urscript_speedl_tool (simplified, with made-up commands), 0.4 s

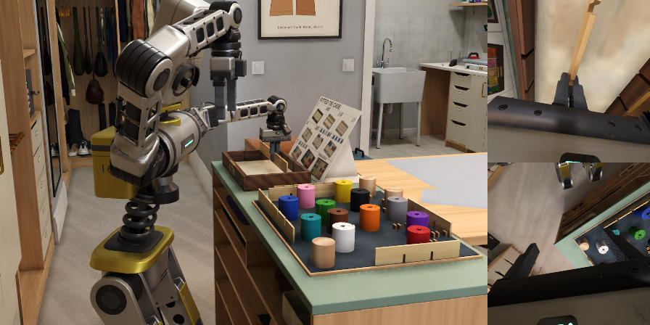R -41 212 1327, 0 100 0, 18 0 98, 110. L 112 532 2172, -3 99 12, -97 0 -23, 4. Base. Camera 602, 0 24 97, 100 1 0

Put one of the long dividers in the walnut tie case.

right: speedl(in_tool([0.000, 0.000, 0.000, 0.00, 0.00, 0.00]), a=5)
right: rq_move(0)
left: speedl(in_tool([0.009, 0.000, 0.072, 0.00, 0.00, 0.00]), a=5)
left: rq_move(254)
set_base([0.000, 0.000, 0.000])
